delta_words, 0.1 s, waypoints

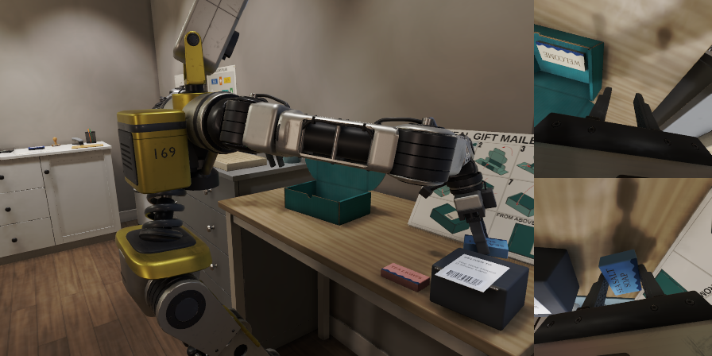R 452 330 722, 28 95 -16, 51 0 86, 51. L 26 246 1272, 27 96 4, -60 13 79, 40. Base. Camera 386, -1 23 97, 100 4 0

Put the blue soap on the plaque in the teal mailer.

R up 2 tipaway 0 close 8 L up 1 tipaway 0 B500500500
